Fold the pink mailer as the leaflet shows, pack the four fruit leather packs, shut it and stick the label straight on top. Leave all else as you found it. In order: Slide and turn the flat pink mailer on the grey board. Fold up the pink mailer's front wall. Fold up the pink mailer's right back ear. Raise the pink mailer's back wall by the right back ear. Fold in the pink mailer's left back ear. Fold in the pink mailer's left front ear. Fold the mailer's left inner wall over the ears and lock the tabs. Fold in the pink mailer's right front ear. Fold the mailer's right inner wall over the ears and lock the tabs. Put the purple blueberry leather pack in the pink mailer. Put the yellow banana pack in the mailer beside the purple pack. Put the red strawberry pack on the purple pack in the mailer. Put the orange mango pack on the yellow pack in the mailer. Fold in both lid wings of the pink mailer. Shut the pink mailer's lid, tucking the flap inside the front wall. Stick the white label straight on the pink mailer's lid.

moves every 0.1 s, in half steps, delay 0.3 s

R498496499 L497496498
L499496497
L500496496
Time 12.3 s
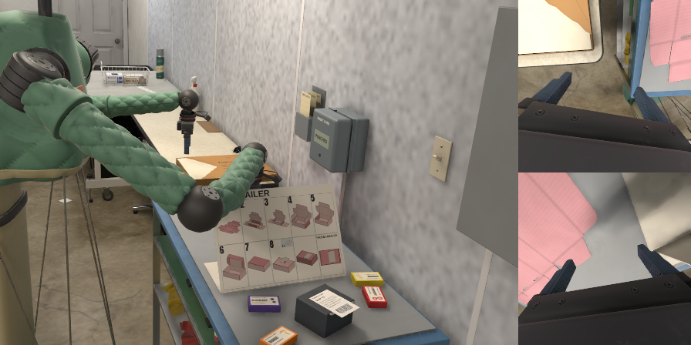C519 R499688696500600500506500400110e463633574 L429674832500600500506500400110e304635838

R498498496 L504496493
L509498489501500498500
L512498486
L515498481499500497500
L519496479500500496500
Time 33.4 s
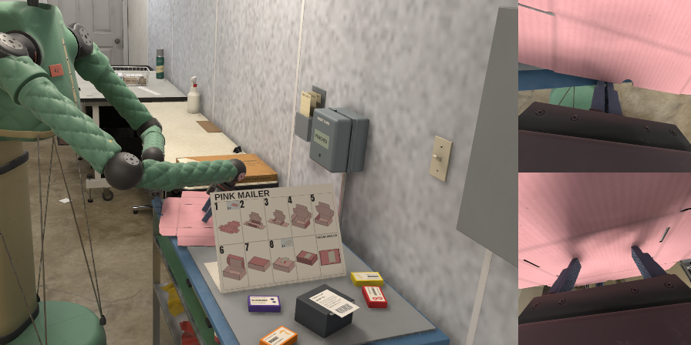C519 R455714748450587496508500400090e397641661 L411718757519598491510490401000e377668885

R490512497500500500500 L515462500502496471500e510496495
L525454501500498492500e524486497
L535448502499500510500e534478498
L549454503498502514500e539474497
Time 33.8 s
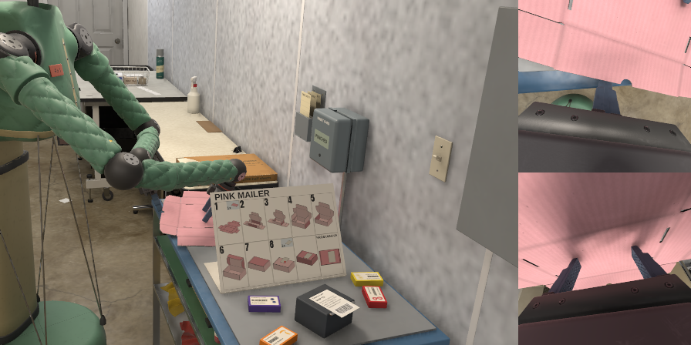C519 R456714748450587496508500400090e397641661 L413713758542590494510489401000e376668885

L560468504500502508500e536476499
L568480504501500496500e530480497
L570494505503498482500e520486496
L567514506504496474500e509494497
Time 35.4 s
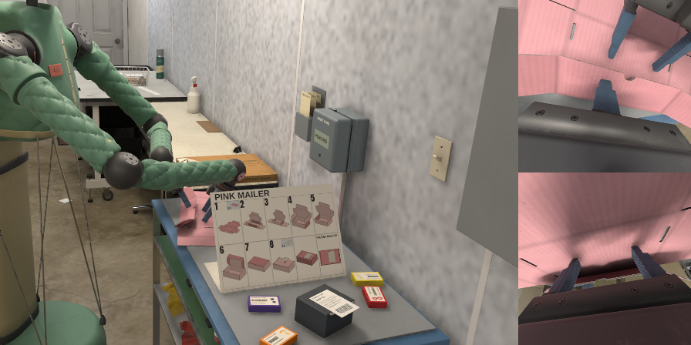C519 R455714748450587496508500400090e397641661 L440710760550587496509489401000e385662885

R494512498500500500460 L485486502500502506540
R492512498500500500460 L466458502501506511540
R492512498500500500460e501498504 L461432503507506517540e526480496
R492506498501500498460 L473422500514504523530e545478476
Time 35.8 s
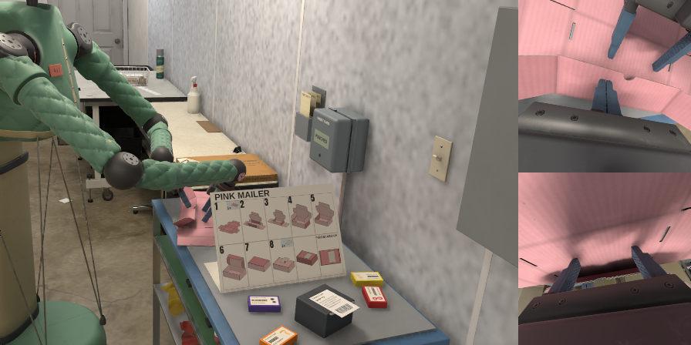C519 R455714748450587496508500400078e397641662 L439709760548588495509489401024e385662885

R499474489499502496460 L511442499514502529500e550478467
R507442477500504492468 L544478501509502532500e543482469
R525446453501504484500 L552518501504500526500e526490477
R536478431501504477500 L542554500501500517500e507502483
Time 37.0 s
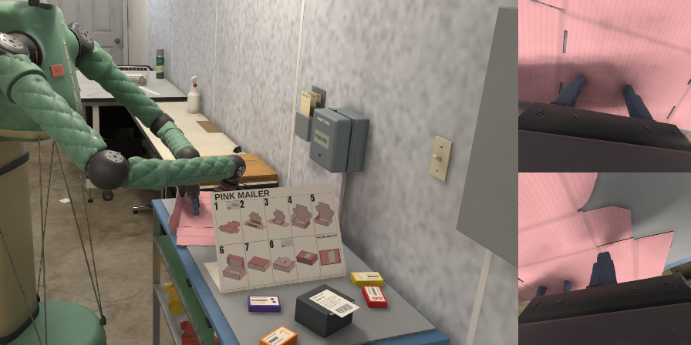C519 R471707720482598499501499400000e390632637 L448715762517599501507500400070e393660879

R524500455501502484500
R509498486
hold
hold
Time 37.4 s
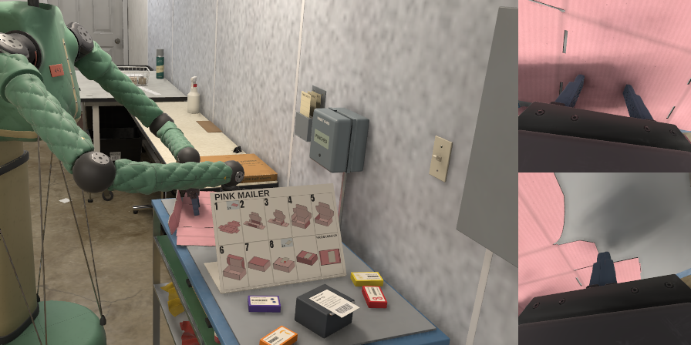C519 R480709703500600501498501400000e383630626 L448715762517599501507500400070e393660879

R498498501
hold
R498498501
hold
R498498501
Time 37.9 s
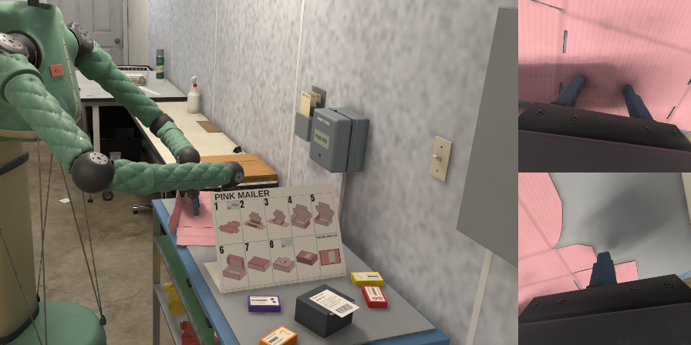C519 R481709703500600500498500400000e382630626 L448715762517599501507500400070e393660878

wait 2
R501524504498504499500e511508520
R501548511e511518531
R499538518500502500500
R499512523
R497502516
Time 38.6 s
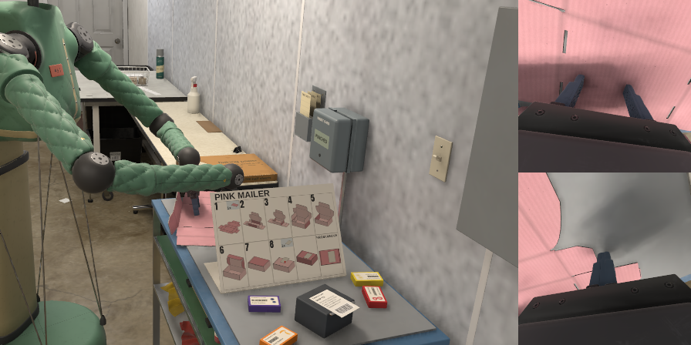C519 R481714704500600500497500400000e383632628 L448715762517599501507500400070e393660878

R496500511501500502500
R496500511504500516500
R496498513503500530500
R497498516503500537500
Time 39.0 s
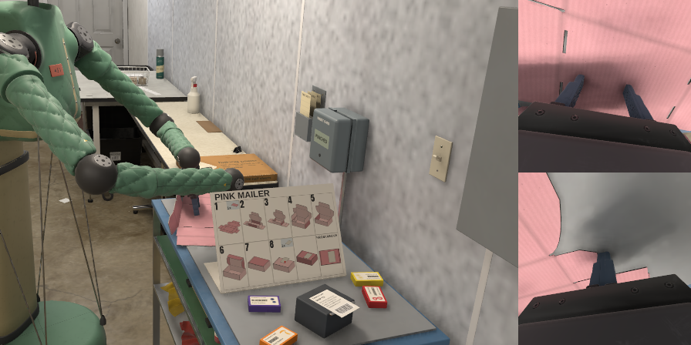C519 R481716706499600499496499400000e384633630 L448715762517599501507500400070e393660879

R497496516505498537500
R497496516515490527500
R497496516524482516500
R494496513531486507500
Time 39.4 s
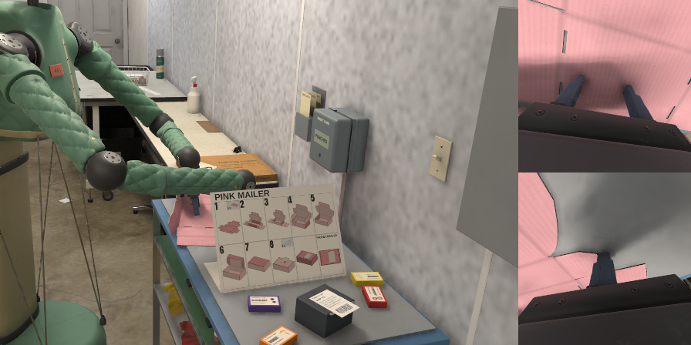C519 R481715706475597500496499400000e391632640 L448715762517599501507500400070e393660879

R494494513537496503500
R494490513536500498500e481520492
R493482515535502496500e481518488
R493474517537502497500e481520492
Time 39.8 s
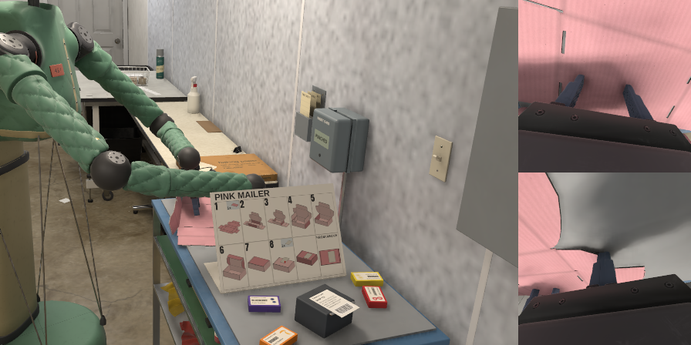C519 R482715707467593517504520402000e390635640 L448715762517599501507500400070e393660879

R493468523535500500500
R492464539527500502500
R493464556516500501500
R496470561498500499500
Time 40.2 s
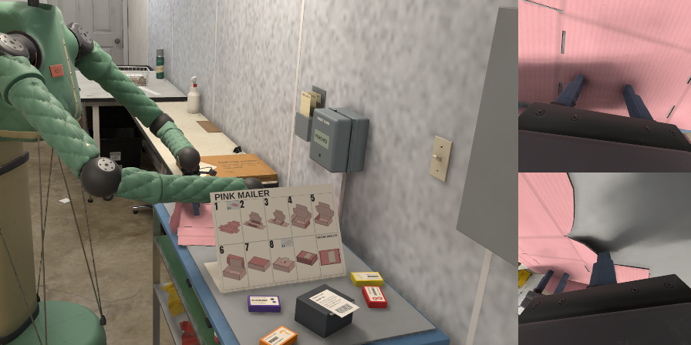C519 R481710710469586540505544410000e385637636 L448715762517599501507500400070e393660879

R497482558479502500500
R496492560471500499500
R495504557467500498500
R497516551467500498500e545482558
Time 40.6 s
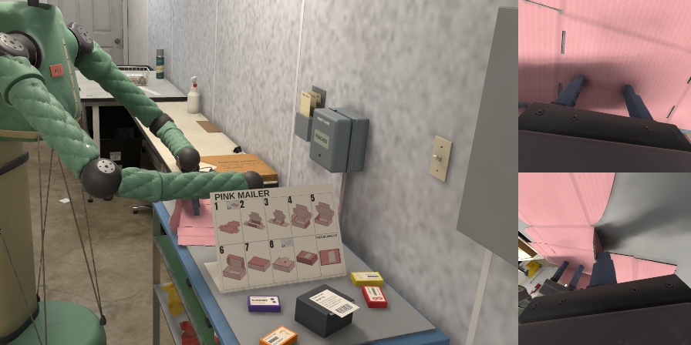C519 R480704722469586540504543410000e388638639 L448715762517599501507500400070e393660879

R497528545471500498500
R496534532475500499500
R497534524479500500500
R496520511488500498500
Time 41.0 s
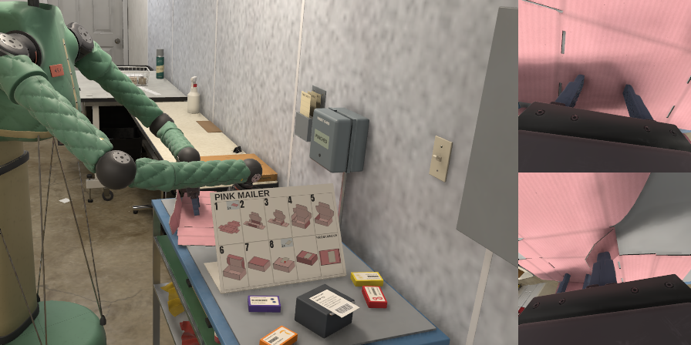C519 R480708733470594518504520402000e396634649 L448715762517599501507500400070e393660878

R497500503496500499500
R497470495497500503500
R500446492495498509500
R510434482491498516500
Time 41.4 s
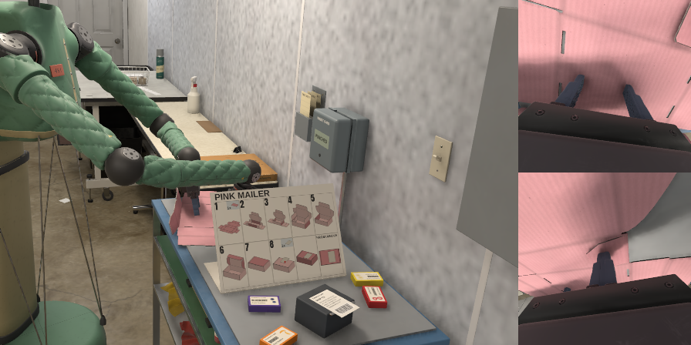C519 R480713737470595508504510401000e398635655 L448715762517599501507500400070e393660878

R516434474487500521500
R522446469488500526500
R523462465491498531500e543462565
R521480467494498532500e545460577
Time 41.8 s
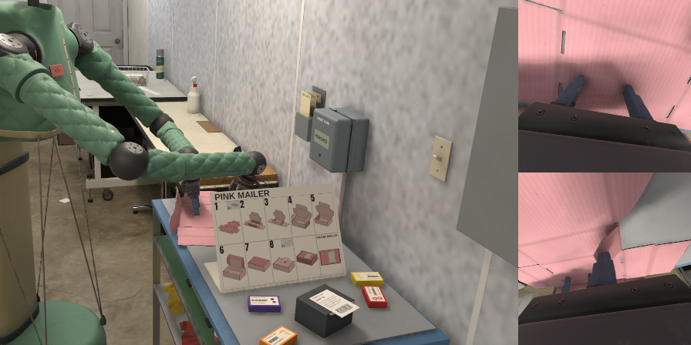C519 R481702734462593503504505400000e401630656 L448715762517599501507500400070e393660878

R519492472498500529500e542464582
R511496485497500516500e527480563
Re514492538
R497496497500500500500
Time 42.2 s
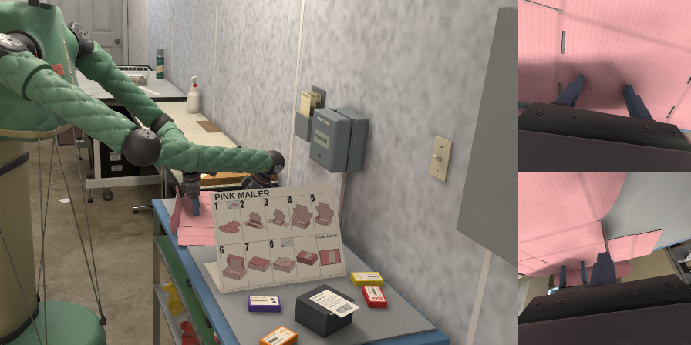C519 R487696727440580498504501400000e411620669 L448715762517599501507500400070e393660878

hold
R497500497500500500540
R498500499500500500540
R498498499500500500540
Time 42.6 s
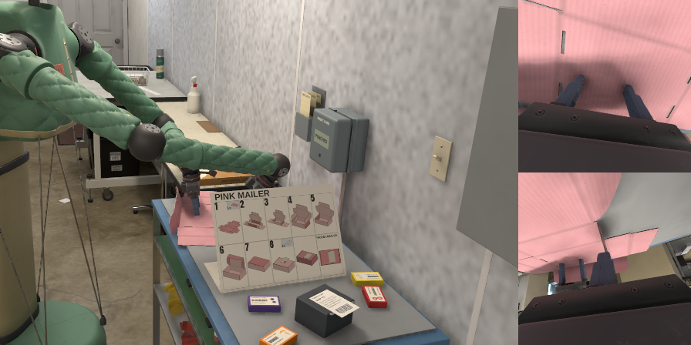C519 R488695726439579497504500400000e412619671 L448715762517599501507500400070e393660878

R496496499500500500540
R496498499500500500527
hold
R496500499
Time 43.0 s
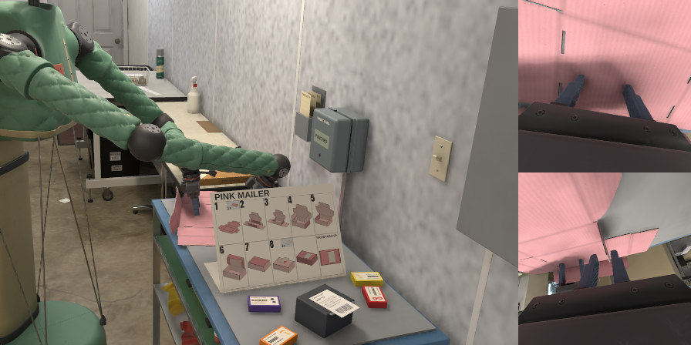C519 R488695726438579497504500400041e412619671 L448715762517599501507500400070e393660878

R485512500
R473528498501498498500
R467536498
R469534499500498500500
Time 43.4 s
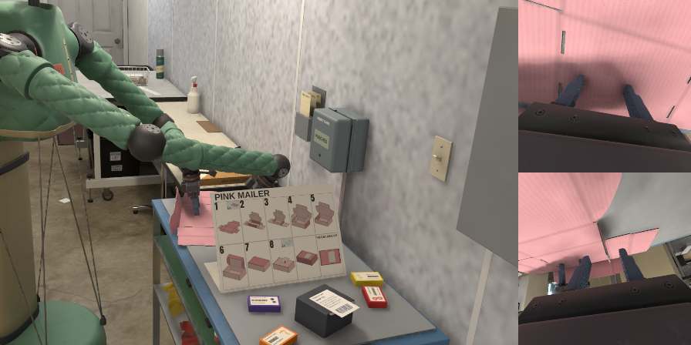C519 R487696726438579497504500400050e412619671 L448715762517599501507500400070e393660878

R468536501
R473532500
R482518499
hold
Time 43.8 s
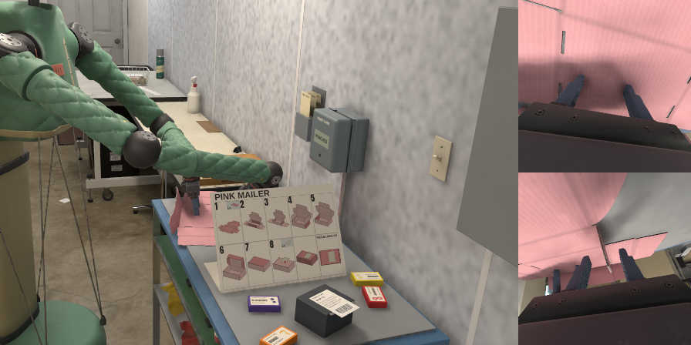C519 R480705726439579496506500400050e408625668 L448715762517599501507500400070e393660878

hold
hold
hold
hold
hold
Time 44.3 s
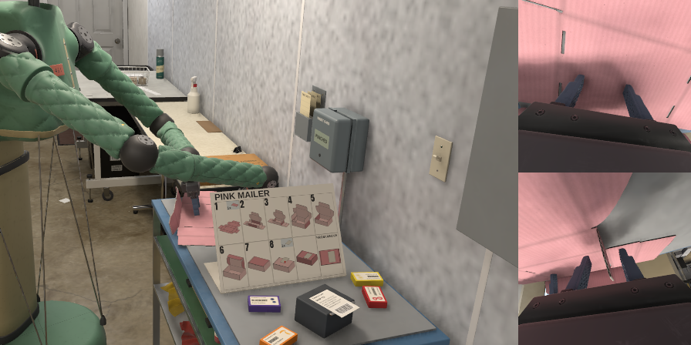C519 R478708726439579496506500400050e407627667 L448715762517599501507500400070e393660878

R497496495
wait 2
R498498499
hold
R498498499500500500460
R496498499500500500460
R496498499500498500460
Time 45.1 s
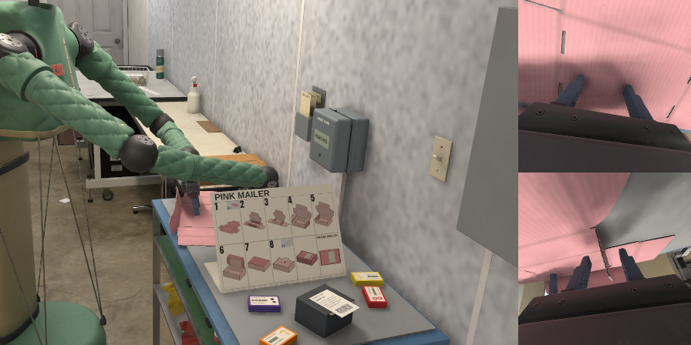C519 R478708726439579496506500400050e407627667 L448715762517599501507500400070e393660878

R499496498500500500477
R498496499
hold
R495496496501500490500e500494492
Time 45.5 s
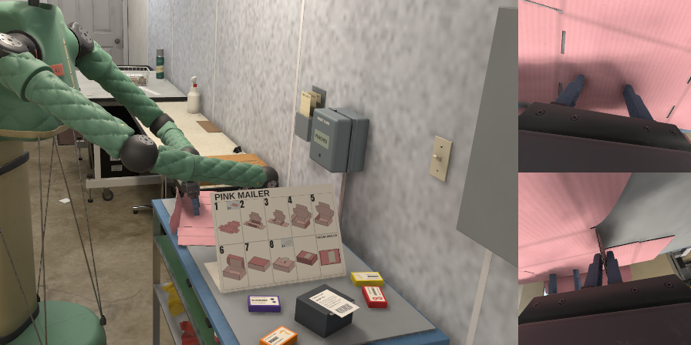C519 R478708726439579496506500400003e407627667 L448715762517599501507500400070e393660878

R490492497502500473500
R487490496501500463500
R485490495502500459500
R482490497505498458500
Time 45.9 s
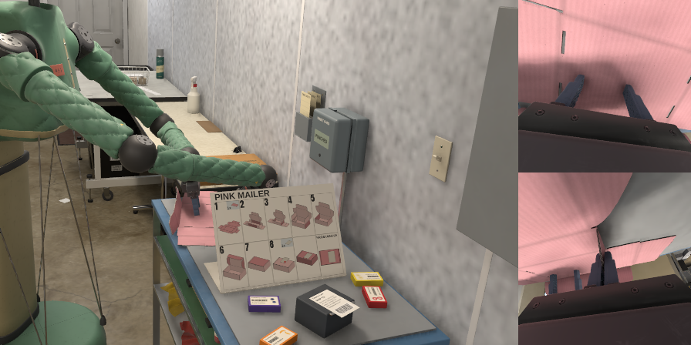C519 R478707726446584497506500400002e405626660 L448715762517599501507500400070e393660878

R482492497503498457500
R482494499502500459500
R482496499502500459500e468500448
R482498499502498459500e467500450
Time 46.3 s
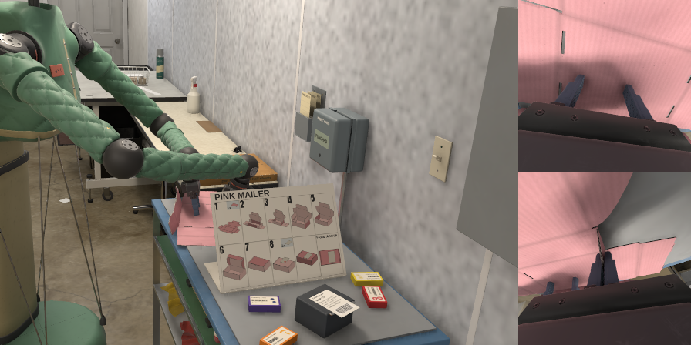C519 R475706726476597498506500400002e397626642 L448715761517599501506500400070e393660879

R480500498504498459500
R480502498504498459500
R480504498502500461500
R479506500501500463500
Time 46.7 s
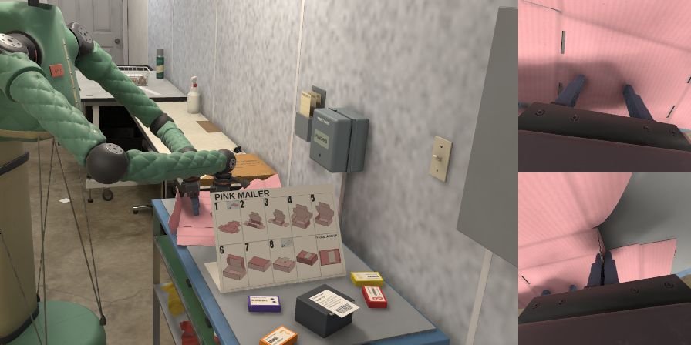C519 R472705726508600500506500400002e388626629 L447715761517599501506500400070e393660879

R475510499502498461500
R471520499502498461500
R463532497503500463500e450538480
R465534498502500473500
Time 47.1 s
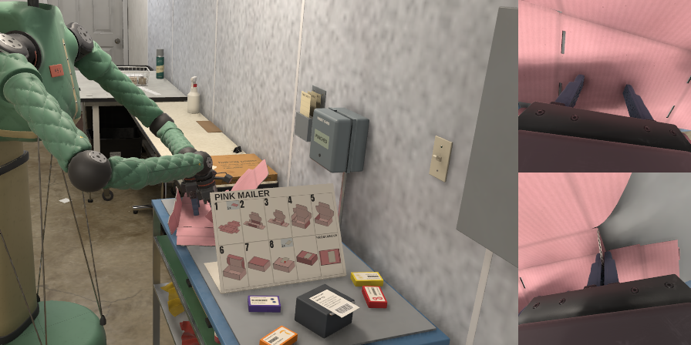C519 R469705725539592502506500400002e378630621 L447715761517599501506500400070e393660878

R479528500499498489500
hold
hold
hold
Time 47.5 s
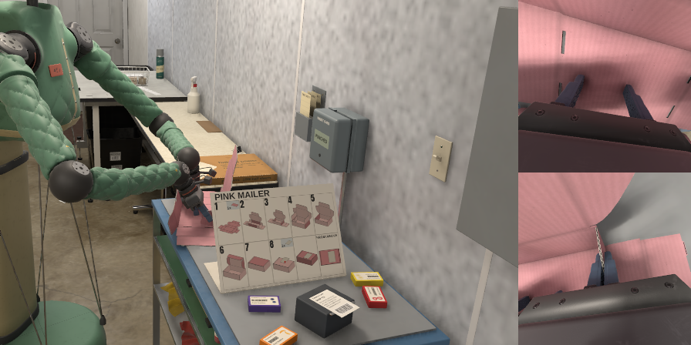C519 R463708725559581504506500400003e369636617 L447715761517598501506500400070e393660878

R498512501499500504507
R496512501500500506500
R490520499499500518500
R484524499498500529500
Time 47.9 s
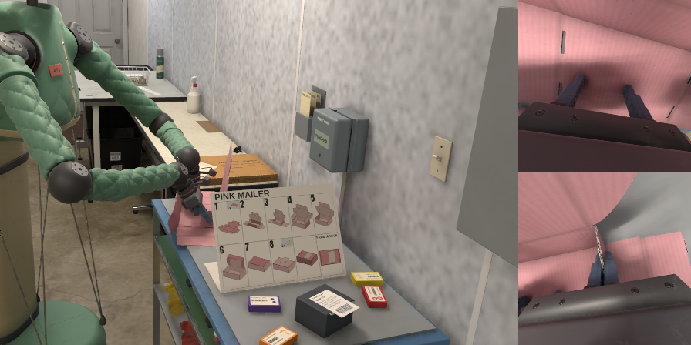C519 R463709725558581503506500400002e370636617 L447715761517599501506500400070e393660878

R484530499498500529500
R485534500498500520500
R494526500499500510500e512502514
hold
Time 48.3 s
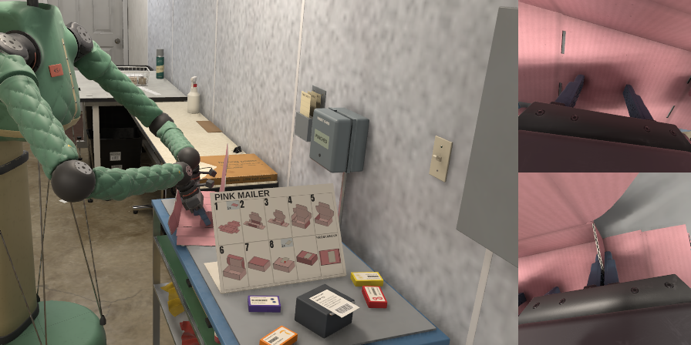C519 R461713725545589503506500400003e372634619 L448715761517599501506500400070e393660878

hold
hold
R498512499499500502490 L503472509500502500460
L508434521499508498460
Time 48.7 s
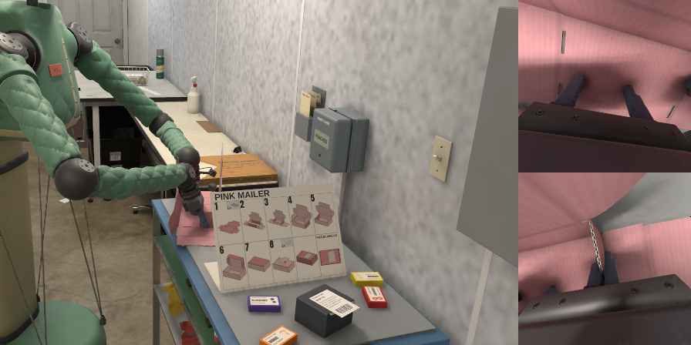C519 R460714725542591503506500400003e373634619 L448715761517599501506500400070e393660878

L508426542494526494460
L498446560488546492471
R498512501 L497460570485554493500
L499462571485556493500e477428604
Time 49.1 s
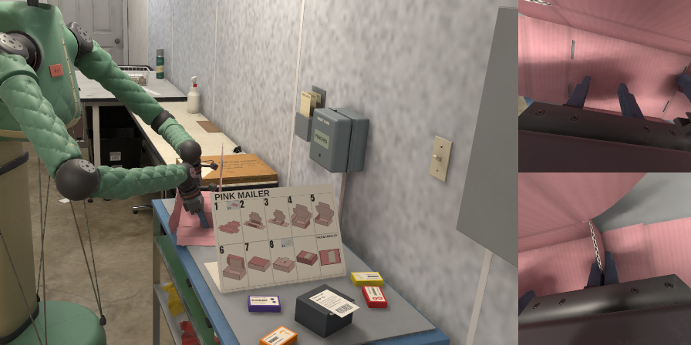C519 R460714725541591503506500400003e374634619 L449706764518598499500499400038e394657881

L506468569486558491500
L514476563486558490500
L522484553488558490500
L528492544491558489500
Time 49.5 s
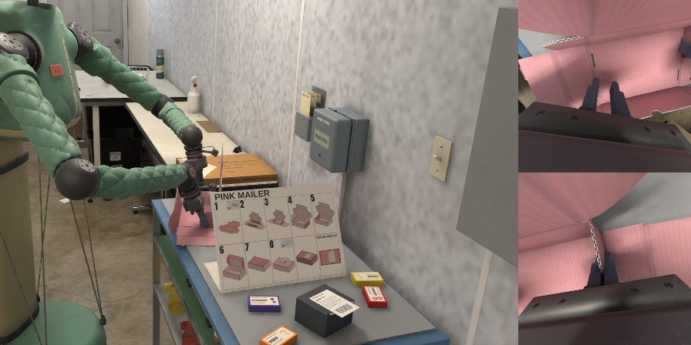C519 R460714725541591502506500400002e373634619 L449697781520596479456490411020e388639908

L532498539493558488500
L536500538494558486500
L538500539494558486500
L538502539493558488500
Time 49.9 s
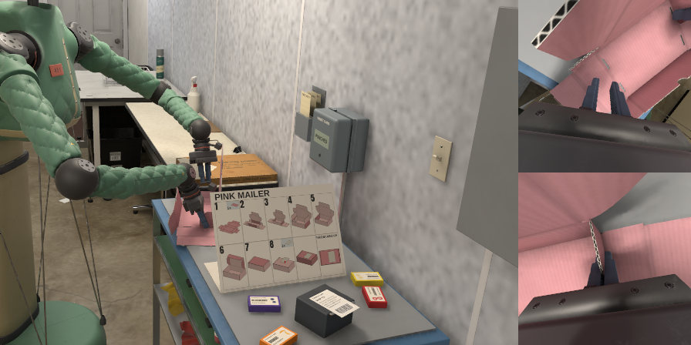C519 R460714725541591502506500400002e373634619 L455696792515592465421490439020e384628919

L538502539493556488500
L535502536493552488500
L520500523497534491500
hold
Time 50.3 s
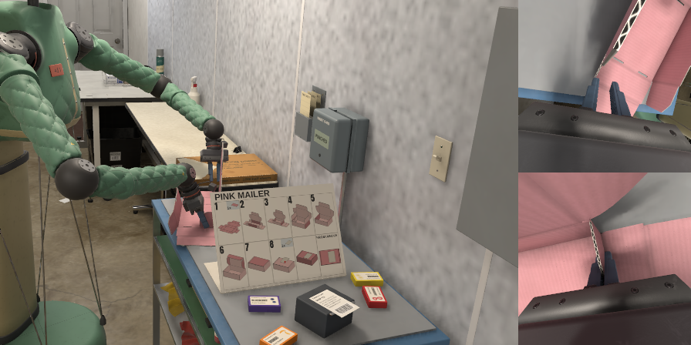C519 R460714725541591502506500400002e373634619 L464697801506589455402496479020e384622923

hold
hold
L498524485
L499550468500502500500
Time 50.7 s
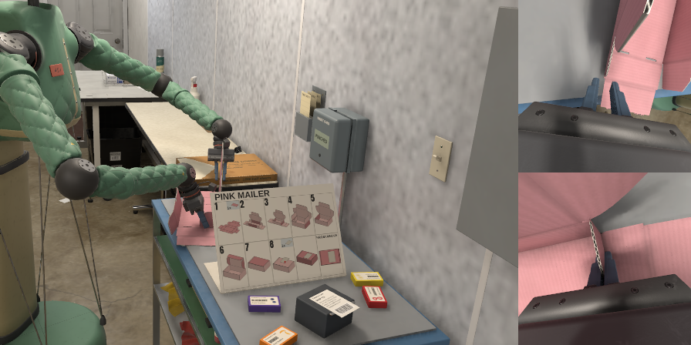C519 R460714725541591502506500400002e373634619 L467697804503588453400500494020e384621923

L497560461e523538459
L493552467501500498500
L474526477502496486500
L452502487504492474500
